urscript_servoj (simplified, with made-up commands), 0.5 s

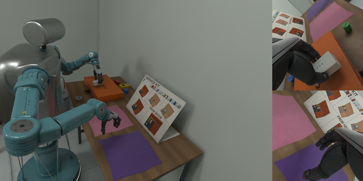R joints 24 84 -22 128 76 -50 7, 421 -310 117, 0 0 -100, 82 57 0, 70, tips 15 4 124, 21 89 125, 4 90 125. L joints 20 45 7 123 80 -96 -33, 402 287 118, 1 0 -100, -44 90 0, 34, tips 16 -21 124, 22 -70 125, 4 -71 125. Torso joints 265. Base. Camera 305 -983 730, 30 83 -47, 95 -27 12
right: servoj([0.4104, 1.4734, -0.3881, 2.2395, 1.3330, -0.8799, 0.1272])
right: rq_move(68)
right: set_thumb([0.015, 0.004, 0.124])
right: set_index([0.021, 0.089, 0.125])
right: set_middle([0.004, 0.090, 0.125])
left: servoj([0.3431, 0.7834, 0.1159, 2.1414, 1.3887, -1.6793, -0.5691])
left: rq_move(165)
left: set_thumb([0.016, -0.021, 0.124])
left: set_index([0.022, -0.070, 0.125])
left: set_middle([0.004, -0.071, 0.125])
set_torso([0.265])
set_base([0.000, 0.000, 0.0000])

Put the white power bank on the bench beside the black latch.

right: servoj([0.4111, 1.4730, -0.3877, 2.2398, 1.3326, -0.8819, 0.1275])
right: rq_move(69)
right: set_middle([0.004, 0.089, 0.125])
left: servoj([-0.2284, 0.8331, 0.6665, 2.3249, 1.6655, -1.7132, -0.8281])
left: rq_move(204)
left: set_thumb([0.019, -0.054, 0.114])
left: set_index([0.021, -0.048, 0.118])
left: set_middle([0.004, -0.059, 0.122])
